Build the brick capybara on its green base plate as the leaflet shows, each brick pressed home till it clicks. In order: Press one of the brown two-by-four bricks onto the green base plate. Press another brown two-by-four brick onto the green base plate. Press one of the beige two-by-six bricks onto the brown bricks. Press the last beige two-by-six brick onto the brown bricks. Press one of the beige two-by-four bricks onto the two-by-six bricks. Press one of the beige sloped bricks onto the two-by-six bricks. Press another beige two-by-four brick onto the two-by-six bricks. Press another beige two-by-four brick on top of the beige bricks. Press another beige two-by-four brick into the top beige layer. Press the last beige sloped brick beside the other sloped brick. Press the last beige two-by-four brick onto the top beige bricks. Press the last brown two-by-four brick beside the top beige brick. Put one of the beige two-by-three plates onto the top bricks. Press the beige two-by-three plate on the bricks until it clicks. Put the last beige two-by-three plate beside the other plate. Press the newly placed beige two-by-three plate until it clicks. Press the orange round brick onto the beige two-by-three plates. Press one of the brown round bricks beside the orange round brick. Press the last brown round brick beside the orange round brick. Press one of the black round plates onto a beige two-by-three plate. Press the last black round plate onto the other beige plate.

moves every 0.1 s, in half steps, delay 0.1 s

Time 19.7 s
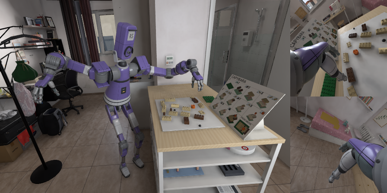C522 R355572449500600500464500407096t515488623i521606624m504606625r487607622e339533544 L605603537500600500468500595078t515500625i524407626m506406625r490460566e560587614

L460488480500472500500
L449514474500464500500
L463552480500472500500
L483580491500488500500
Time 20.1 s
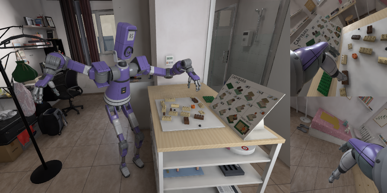C522 R355572449500600500464500407096t515488623i521606624m504606625r487607622e339533544 L596603533501600500449501586078t515500625i524407626m506406625r490460566e559587615

L494584497
L500570500
L500546500500500500500
L500532500
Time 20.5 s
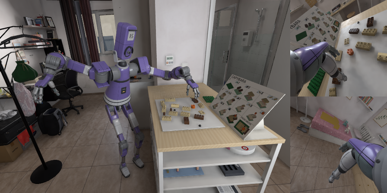C522 R355572449500600500464500407096t515488623i521606624m504606625r487607622e339533544 L595620532501600500446500584078t515500625i524407626m506406625r490460566e556593619

L500516500
hold
hold
hold
L511490506
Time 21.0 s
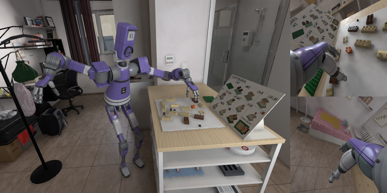C522 R355572449500600500464500407096t515488623i521606624m504606625r487607622e339533544 L595623532500600500446500584078t515500625i524407626m506406625r490460566e555595619

L525480515
L536470524
L543462529
L543460529
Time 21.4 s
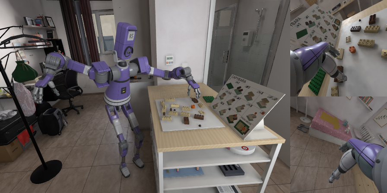C522 R355572449500600500464500407096t515488623i521606624m504606625r487607622e339533544 L600619535501600500446500584078t515500625i524407626m506406625r490460566e556592620

L539466524
L533472521
L523480516
L512490508
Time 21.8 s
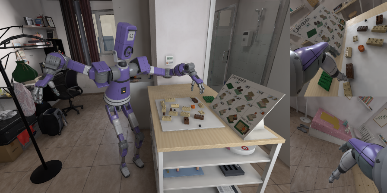C522 R355572449500600500464500407096t515488623i521606624m504606625r487607622e339533544 L608611541500600500446500584078t515500625i524407626m506406625r490460566e557588620

L506496503
hold
hold
hold
L495488486500496500500
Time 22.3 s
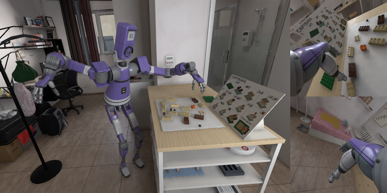C522 R355572449500600500464500407096t515488623i521606624m504606625r487607622e339533544 L610610542500600500446500584078t515500625i524407626m506406625r490460566e558587619

L490478468500492500500
L483486437500486500500
L475502411500482500500
L470510391500476500500
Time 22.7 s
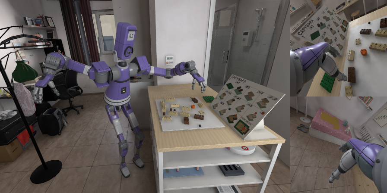C522 R355572449500600500464499407096t515488623i521606624m504606625r487607622e339533544 L608607535500600500441500581078t515500625i524407626m506406625r490460566e560588613

L467512378500474500500
L465516374500474500500
L465520374499472499500
L465522377499472499500
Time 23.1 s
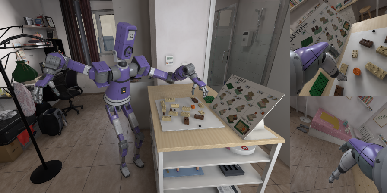C522 R355572449500600500464499407096t515488623i521606624m504606625r487607622e339533544 L601610510499600500427499569078t515500625i524407626m506406625r490460566e561594590

L466524381499474499500
L469524390499476499500
L471524401500480500500
L478528423500484500500
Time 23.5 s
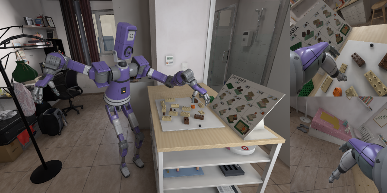C522 R355572449500600500464499407096t515488623i521606624m504606625r487607622e339533544 L594614484500600500415500553078t515500625i524407626m506406625r490460566e555596564

L485534443500488497500
L493534469499492499500
L496526487
L500516497
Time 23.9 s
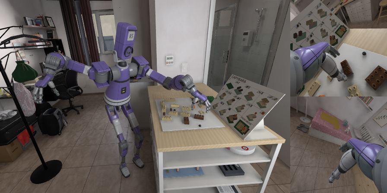C522 R355572449500600500464500407096t515488623i521606624m504606625r487607622e339533544 L590620471500600500410500544078t515500625i524407626m506406625r490460566e549595552

L500506500500500500500
hold
hold
L500514500
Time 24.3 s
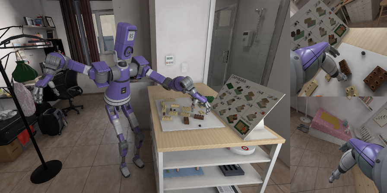C522 R355572449500600500464500407096t515488623i521606624m504606625r487607622e339533544 L590622471500600500410500544078t515500625i524407626m506406625r490460566e548596552

L500528500
L499536501
L500534503
L501526501
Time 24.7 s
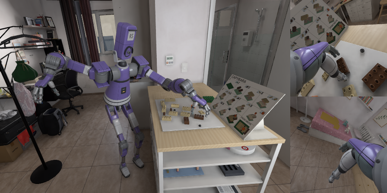C522 R355572449500600500464500407096t515488623i521606624m504606625r487607622e339533544 L590628471500600500410500544078t515500625i524407626m506406625r490460566e548598552

L500518500
hold
hold
L500500500
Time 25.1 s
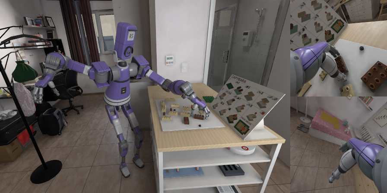C522 R355572449500600500464500407096t515488623i521606624m504606625r487607622e339533544 L590631471500600500410500544078t515500625i524407626m506406625r490460566e547599553

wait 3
Lt500498500i500504500m500505500
hold
Lt500498500i500504500m500505500
Lt500498500i500504500m500505500
Li500504500m500505500
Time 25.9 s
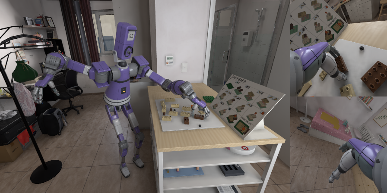C522 R355572449500600500464500407096t515488623i521606624m504606625r487607622e339533544 L590631471500600500410500544072t515498625i524411626m506411625r490460566e547600553

Lt500498500i500504500m500505500
Lt500498500i500504500m500505500
Li500505500m500505500
Lt500498500i500505500m500505500
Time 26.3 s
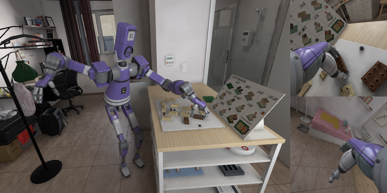C522 R355572449500600500464500407096t515488623i521606624m504606625r487607622e339533544 L590631471500600500410500544064t515496625i524416626m506417625r490460566e547600553

Lt500502500i500505500m501500500
Li500505500m500499500
Lt500493500i500503500m500504499
Lt501474498i499509498m500513497r500500498
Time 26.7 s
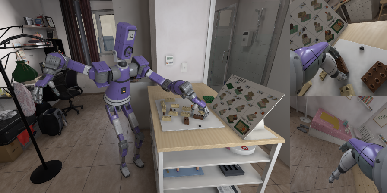C522 R355572449500600500464500407096t515488623i521606624m504606625r487607622e339533544 L590631471500600500410500544063t515498625i524421626m506419626r490460566e547600553

Lt503458493i498517497m500519495r500500497
L500490500t503456491i498520496m499520494
L500470500t503456490i498523495m499523493r500500497
L504450513500498500500r500500497
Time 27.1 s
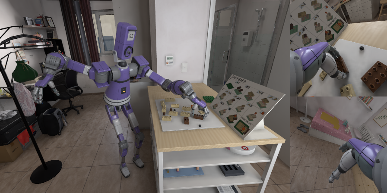C522 R355572449500600500464500407096t515488623i521606624m504606625r487607622e339533544 L590631471500600500410500544057t516493625i524421625m506421625r490460564e547599553

L514438536500494500500
L528450569500490500500r500500497e532490547
L540476596501484501500e535502574
L548496617501482501500r500499497
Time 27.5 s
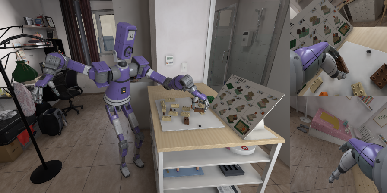C522 R355572449500600500464500407096t515488623i521606624m504606625r487607622e339533544 L593619478501600499408501540057t516493625i524421625m506421625r490460560e551597558

L549502621501482501500
L549500618500480500500
L549502618500480500500r500499499
L553502617501482501500
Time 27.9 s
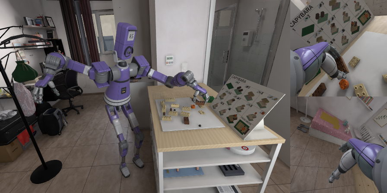C522 R355572449500600500464500407096t515488623i521606624m504606625r487607622e339533544 L603619504500600499404501527057t516493625i524421625m506421625r490459557e557599578

L561502616501484501500
L565500609501488501500t502456490r500499499e507480578
L574500609503490500500e506474574
L578502599501492499500e505474558
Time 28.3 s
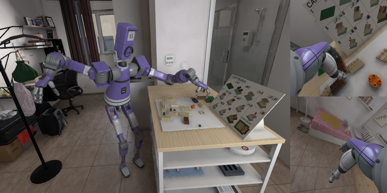C522 R355572449500600500464500407096t515488623i521606624m504606625r487607622e339533544 L616619529500600500401500515057t516493625i524421625m506421625r490458557e559597596

L587504594
L587504586500498500500
L578506575
L561518558
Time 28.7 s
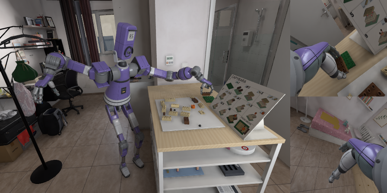C522 R355572449500600500464500407096t515488623i521606624m504606625r487607622e339533544 L634620549500600500401500512057t515493625i524421625m506421625r490457556e561592605

L544536539
L523542519
L510536507
L501524501
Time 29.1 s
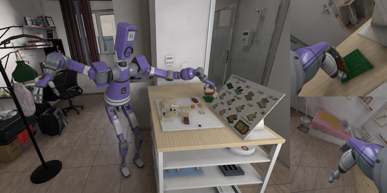C522 R355572449500600500464500407096t515488623i521606624m504606625r487607622e339533544 L644626558499600500401499512057t515493625i524421625m506421625r490457556e561591605

hold
hold
hold
hold
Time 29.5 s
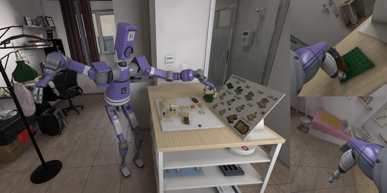C522 R355572449500600500464500407096t515488623i521606624m504606625r487607622e339533544 L645629558500600500401500512057t515493625i524421625m506421625r490457556e560592605

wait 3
L503502500
L506506500500502500500
L506508500
L503506500
